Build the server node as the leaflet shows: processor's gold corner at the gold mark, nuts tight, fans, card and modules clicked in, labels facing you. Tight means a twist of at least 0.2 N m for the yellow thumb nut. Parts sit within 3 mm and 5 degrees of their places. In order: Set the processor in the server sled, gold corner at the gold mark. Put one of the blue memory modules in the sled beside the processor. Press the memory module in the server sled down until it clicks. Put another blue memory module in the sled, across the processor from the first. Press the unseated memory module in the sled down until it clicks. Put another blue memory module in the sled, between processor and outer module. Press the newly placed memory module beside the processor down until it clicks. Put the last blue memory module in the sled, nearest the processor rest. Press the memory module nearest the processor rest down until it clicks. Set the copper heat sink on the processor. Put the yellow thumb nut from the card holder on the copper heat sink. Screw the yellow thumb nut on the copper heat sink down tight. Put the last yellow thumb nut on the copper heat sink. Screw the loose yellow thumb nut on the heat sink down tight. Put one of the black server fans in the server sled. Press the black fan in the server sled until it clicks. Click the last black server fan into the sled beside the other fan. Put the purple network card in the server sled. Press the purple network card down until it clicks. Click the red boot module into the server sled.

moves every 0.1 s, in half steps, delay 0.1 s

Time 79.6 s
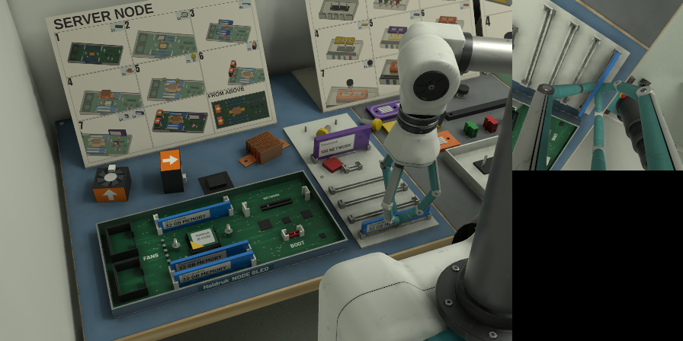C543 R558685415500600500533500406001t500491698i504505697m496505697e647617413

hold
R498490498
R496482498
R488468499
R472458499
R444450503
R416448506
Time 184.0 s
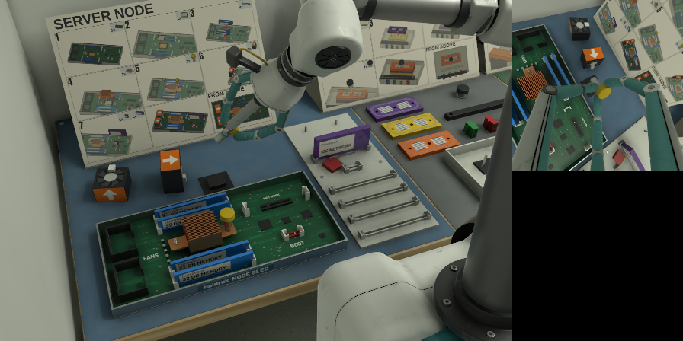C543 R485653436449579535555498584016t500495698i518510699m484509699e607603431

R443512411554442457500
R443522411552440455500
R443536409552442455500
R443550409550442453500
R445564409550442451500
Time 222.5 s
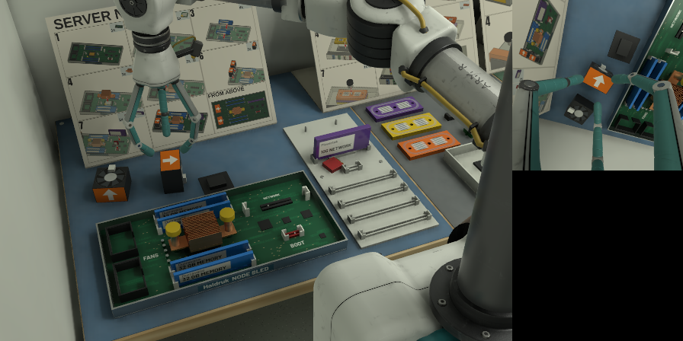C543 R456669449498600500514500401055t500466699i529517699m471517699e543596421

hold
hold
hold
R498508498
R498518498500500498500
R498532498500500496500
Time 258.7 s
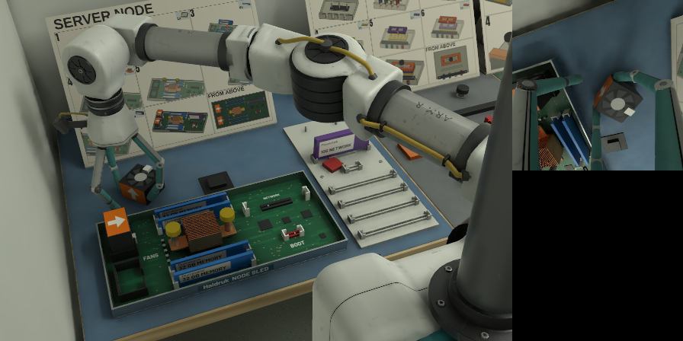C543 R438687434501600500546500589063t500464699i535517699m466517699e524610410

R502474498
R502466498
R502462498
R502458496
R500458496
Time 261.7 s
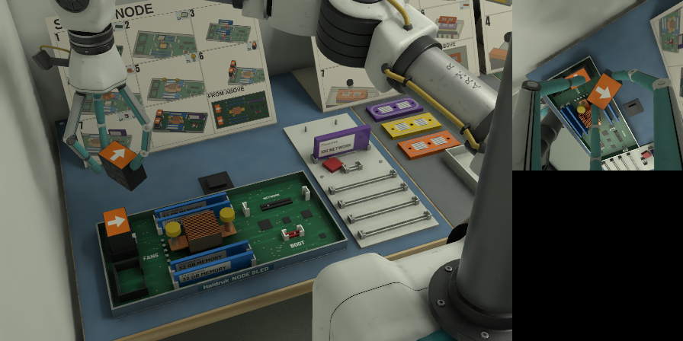C543 R440651419493600498565506575059t500468700i535514700m465515700e532590413

R518476377489552513500i490505500m510504499e543476520
R518518379487552513500i489503499m510503499
R516550387487548513500i488500498m511500498
R513582399487542511500i488498498m513499498
R512596417488536509500i487497497m514497498
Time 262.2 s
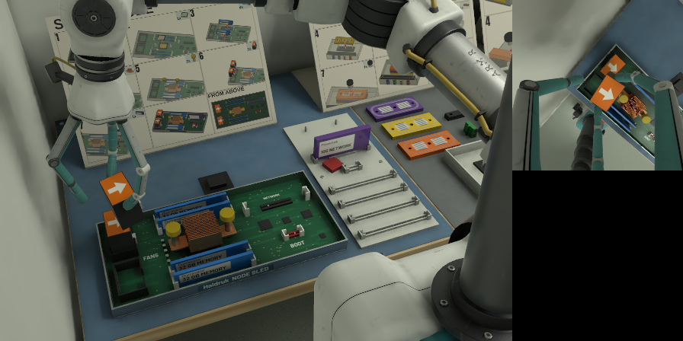C543 R442651395483598496586517548063t500467699i534521701m465521700e541586417

R507592438490526505500i486496497m515497498
R504574460494516504500i485496497m516496497
R503546478496508502500i484495497m517495497
Ri483495497m518494497
Ri482495497m519494497
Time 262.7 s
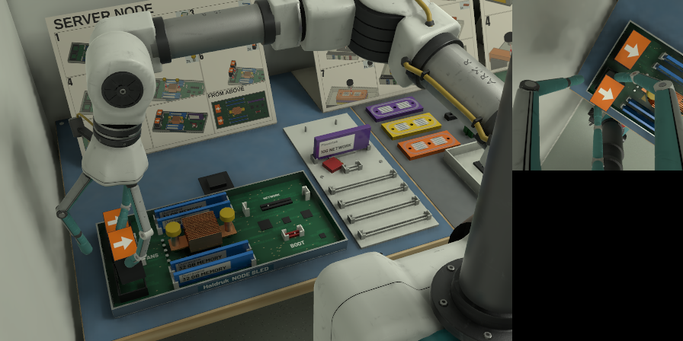C543 R443666385478597493591523534062t500467699i534519700m466520700e543593420

Ri481495496m520494496
Ri480495496m520494496
Ri479495496m521494496
Ri478495495m522495495
R498498498i477494495m523495495
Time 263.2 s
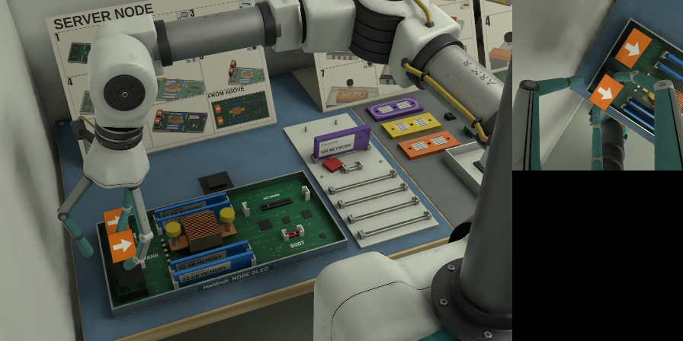C543 R443667385478597493591523534060t500467699i534518700m466517700e543594420

Ri476494495m524495495
Ri475494495m525495495
R498498498i474495494
Ri473494494m526495494
Ri472494494m527495494
Rm528495494
Ri471494493
Ri470494493m529495493
R498500496i469494493m530495493
R498504496i468494493m531495493
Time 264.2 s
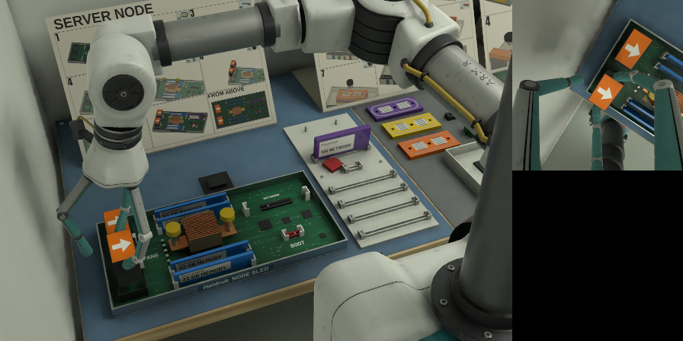C543 R443667385478597493591523534060t500467699i534517700m467517700e543594420

R498508496500502500500i467494492m532495492
R498512498m533495492
R500516498i466494492
R500518498i465494491m534494491
R500520498i464493491m535494491
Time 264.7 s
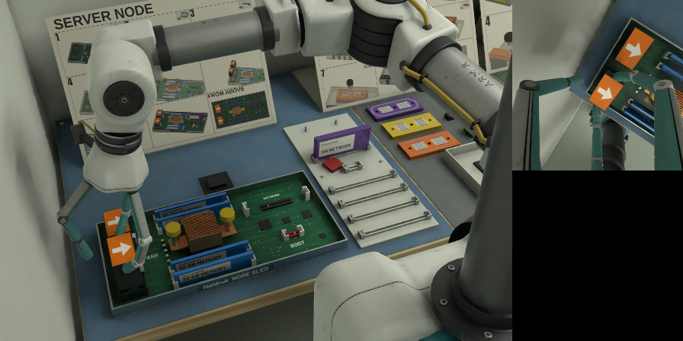C543 R443669385478597493592523533059t500467699i533517700m467517700e542595420

R500518498i463493491m536494491
R500514498m537494490
R500510498i462493490
Ri461493490m538494490
Ri460493489m539494489
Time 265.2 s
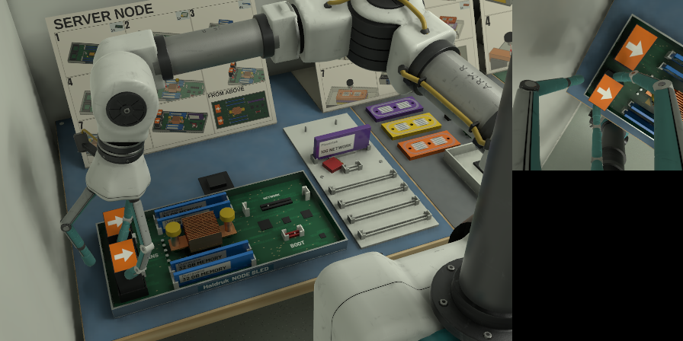C543 R443673385478597493592523533059t500467699i533517700m467517700e542597421

Rm540494489
Ri459493489m541494489
Ri458493488
Ri457493488m542494488
R498500498m543493488
R498502498i456492487m544493487
R498508496i455492487
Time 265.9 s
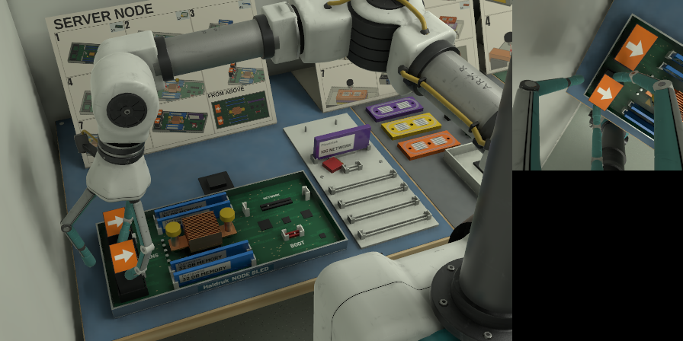C543 R443673385478597493592523533059t500467699i533517700m467517700e542597421

R500510496m545494487
R500514498i455493487
R500514498i454493487m546493487
R500516498m546493487
R500520498m546494487
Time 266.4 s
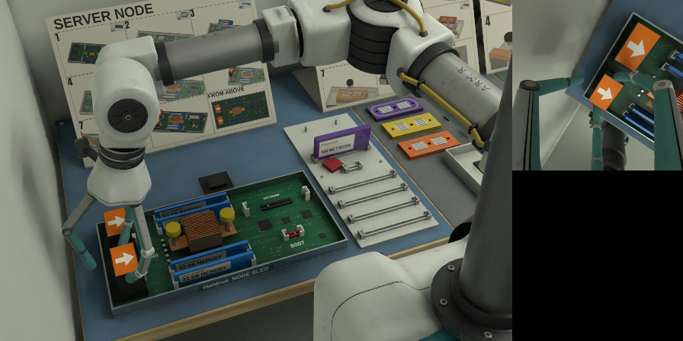C543 R443675385478597493592523533059t500467699i533517700m467517700e542598421

R500522498i454494487
R498522498m546495487
Ri453495487
R498520498i453496487m547496487
hold
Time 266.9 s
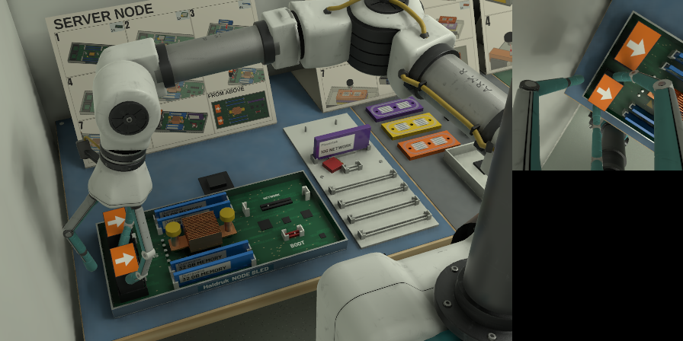C543 R443676385478597493592523533059t500467699i533517699m467517699e542599421

Rm547496487
Ri452497487m547497487
hold
R498512498
R498502498i452497487m548497487
R498498498i452498487m548498487
R496496496
R496496496t500493500i458501488m542501488
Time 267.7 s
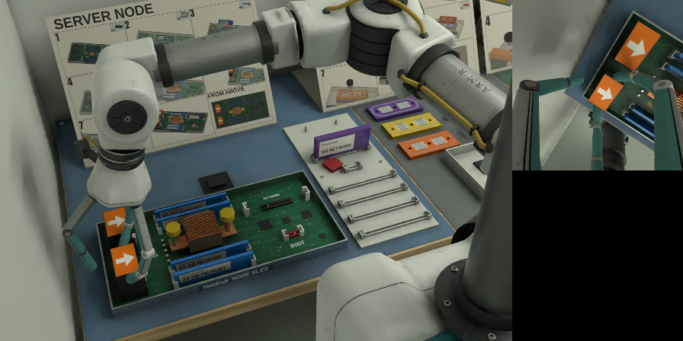C543 R443675385478597493592523533059t500467699i533518700m467517700e541599420

R496496496t500487500i463504490m537504490
Rt500487500i466505490m534505490
Ri468504491m533504491
R502498498i469502491m531503491
Ri471502492m530502492
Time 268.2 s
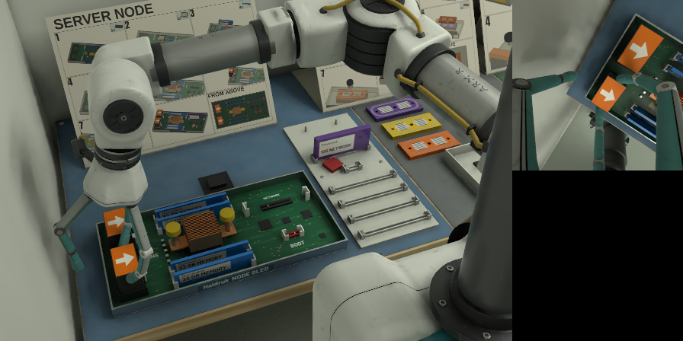C543 R441675385478597493592523533073t500453699i533524699m467524699e541598420

R504498500500500498500i472501493m528501493
Ri474501494m527501494
Ri475500495m526500495
Ri477500495m524500495
Ri478500496m523500496
Ri480500496m521500496
Ri481500497m520500497
Ri483500497m518500497
Ri484500498m517500498
Ri486500498m515500498
Ri487500498m514500498
Ri489500499m513500499
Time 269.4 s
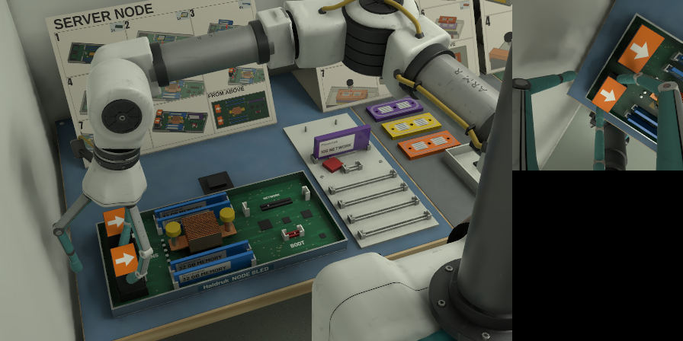C543 R441675385478597493592523533075t500452699i534524699m466524699e541599420

Ri490500499m511500499
Ri492500499m510500499
Ri493500499m508500499
Ri494500499m507500499
Ri496501500m506501499
Ri497501500m504501499
Ri498501500m503501499
Ri499501500m502501500
Ri501501500m501501500
Ri502501500m500501500
Ri503501500m499501500
Ri504500500m498501500
Ri505500500m497501500
Rm496500500
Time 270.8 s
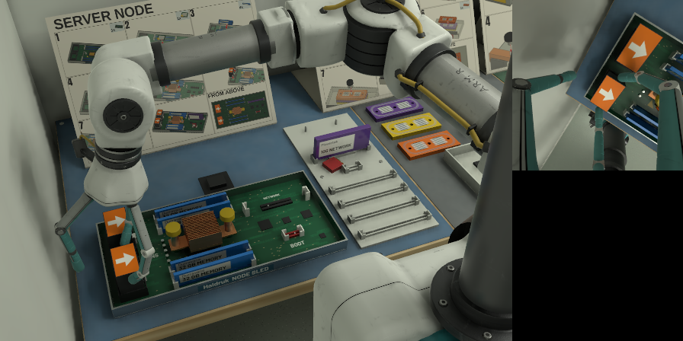C543 R442675385479597493592523533078t500452699i538525699m463524699e541598420

Ri502500500m496499500
hold
R498498496
hold
R498496496
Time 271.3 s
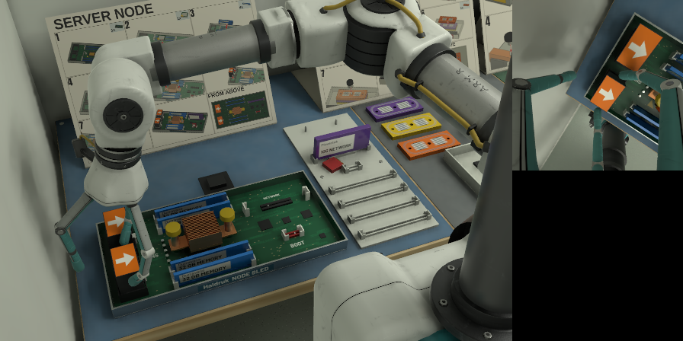C543 R442675385479597493592523533082t500452699i541524699m459524699e541598420

R498496496
hold
R496498496
hold
hold
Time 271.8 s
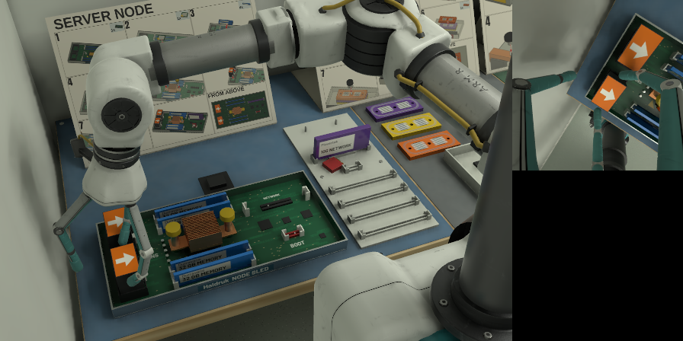C543 R441674385479597493592523533082t500452699i541524699m459524699e541598420

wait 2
R502488500
R508476502500498500500
R523464515502492500500
R544460530504484500500t500503500i498498500m502499500
R569466552508472498500t500508500i493496500m507496500
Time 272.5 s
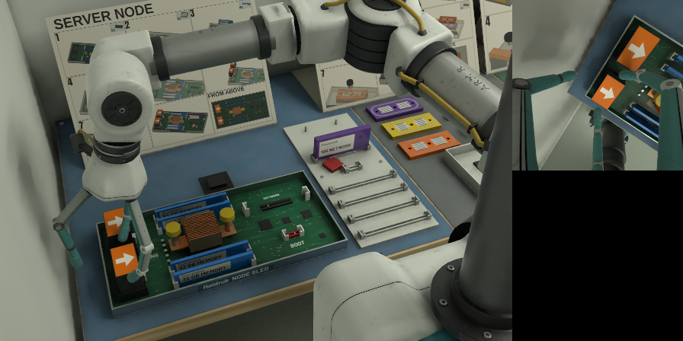C543 R442672385479597493591523534082t500452699i541524699m459524699e542597420

R590474573510462497500t500512500i490494500m510494500
R605482585512452495500t500512500i490494500m510494500
R611488592512448495500t500512500i490494500m510494500e610500538
R615490592512448495500t500511500i490494500m510494500e610500532
R615492594512448495500t500503500i496498500m504498500e614504528
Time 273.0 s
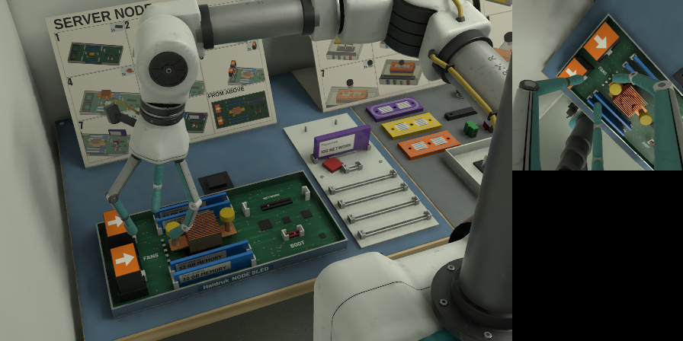C543 R460667399482598494580519558054t500468699i529517699m471517699e559595427

R615492594512448495500t500510498i487493497m512493497e611508522
R613492592512446493500t500502500i498499500m502499500e609510516
R613494594512446493500t500507499i493496499m507496499e605510511
R613494592510446493500t500497501i504502502m497502502e600506505
R613494594510446493500
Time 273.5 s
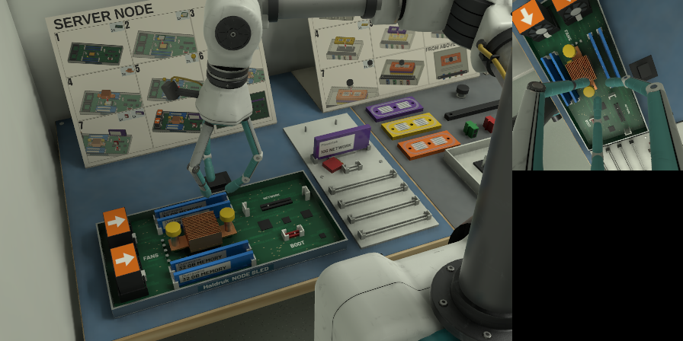C543 R483665419486599496554511584031t500478699i519511698m481511698e581596432

R613494594510446493500
R613494594510446491500
R613496594508446492500
R613496592508446492500
R615496592506446492500
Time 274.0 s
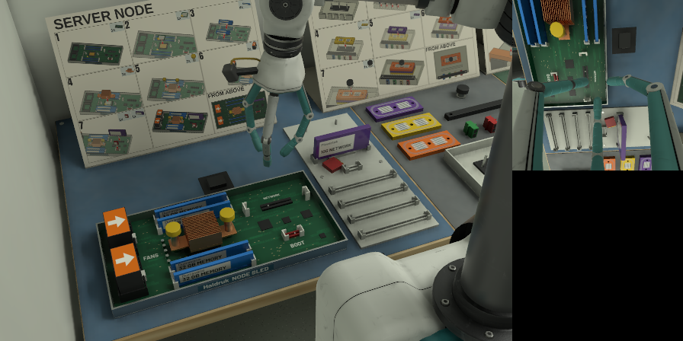C543 R507665439491600498520504598036t500476699i521512700m479512699e601598431

R615496594506446494500
R613496594506446492500e569506482
R609500590506448492500e559502483
R600504581506452492500
R573514560504464494500
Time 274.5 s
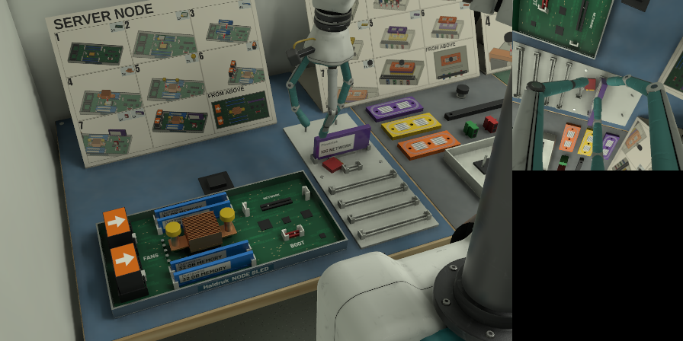C543 R530665458496600499483500599036t500476699i521512700m479512699e616599428

R546524536504478496500
R521522515
hold
R500502500500498500500
hold
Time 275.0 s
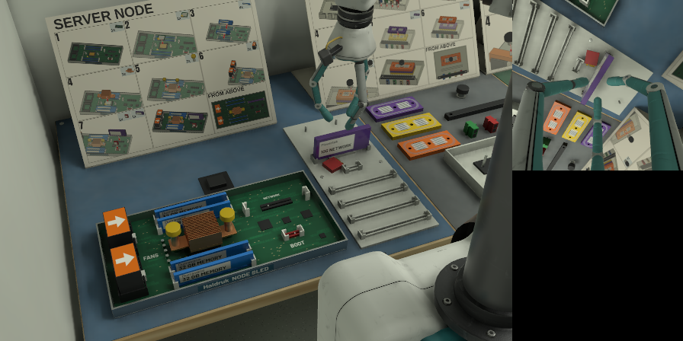C543 R540668467499600501467499594036t500476699i521512700m479512699e621601427

hold
hold
R498506496
R500516496
R500530498500500498500
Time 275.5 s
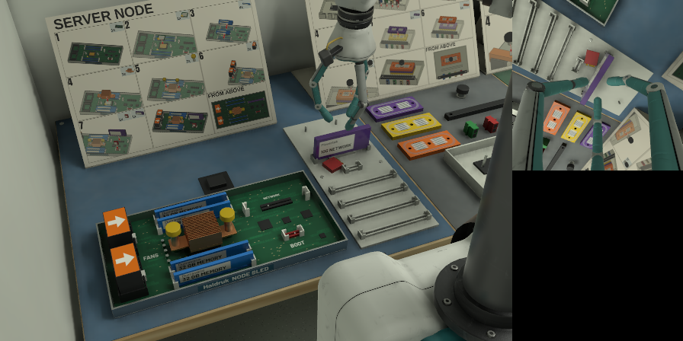C543 R540669467499600500467499594036t500476699i521512700m479512699e621601427

R500540498
R500540498
R500536496
R500526496
R500518496
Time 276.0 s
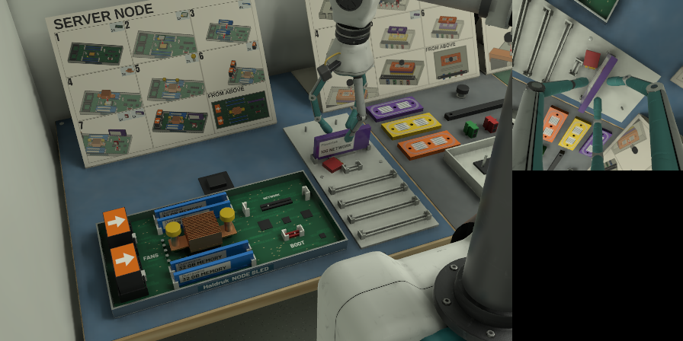C543 R541677467500600500467500594036t500476699i521512700m479512699e621604427

R498508498
hold
hold
Rt500505500i495497500m505497500
Rt500510500i490494500m510494500
Rt500511500i489494500m510494500
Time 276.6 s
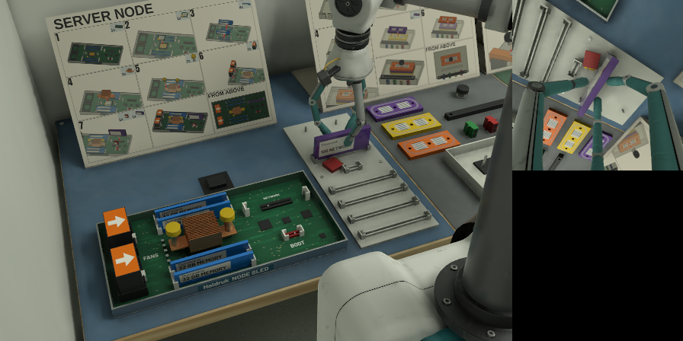C543 R540679467500600500467500594034t500477699i521512700m480512699e621606427

Rt500502500i497498499m503498499
Rt500508497i489493495m511494495
Rt500516493i480488490m520488490
Rt500521491i475485488m524485488
Rt500521492i483486492m516486492
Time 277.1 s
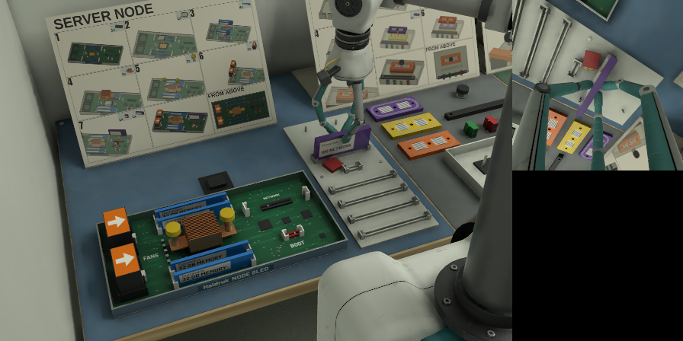C543 R540679467500600500467500594008t500485698i506506697m495506696e621606427

Rt500521492m515485492
Ri485485492
Rt500520493i486484492m515484492
hold
hold
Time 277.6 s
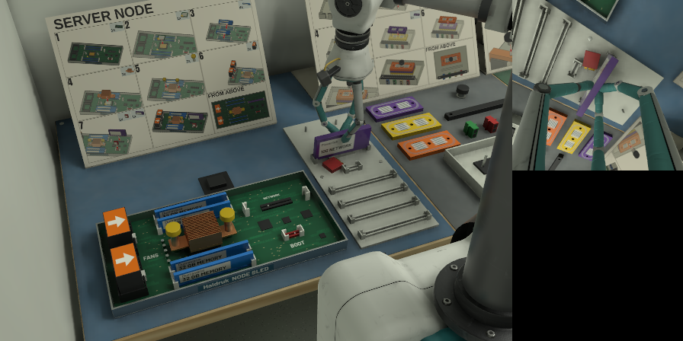C543 R540679467500600500466500594006t500486698i504506697m495506696e621606427

R500488496i486484492m513484492
R498480496
R491468488i481487490m518487490
R481462479
R456462454
